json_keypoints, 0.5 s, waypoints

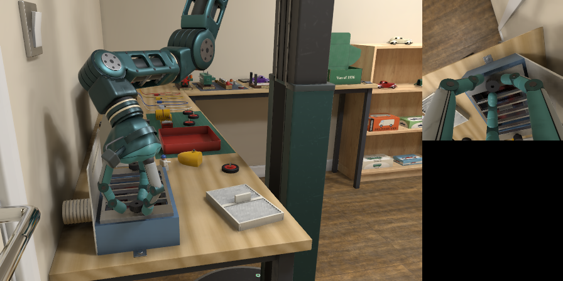R 314 376 87, 0 0 -100, 69 -72 0, 37, tips 0 -27 152, 23 13 152, -23 13 152. Base. Camera 251 997 401, -12 -95 -30, -99 12 0
{"arm": {"points": [313.9, 376.2, 207.2, 294.1, 396.9, 87.2, 333.8, 355.7, 87.2], "thumb": [0.0, -27.0, 152.4], "index": [23.2, 13.4, 152.2], "middle": [-23.3, 13.5, 152.4]}, "base": [0.0, 0.0, 0.000]}

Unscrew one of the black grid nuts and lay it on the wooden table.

{"arm": {"points": [313.9, 376.0, 207.5, 300.9, 389.8, 87.5, 327.1, 362.6, 87.5], "thumb": [0.0, -16.3, 149.5], "index": [12.0, 6.5, 148.5], "middle": [-11.1, 6.6, 148.6]}}
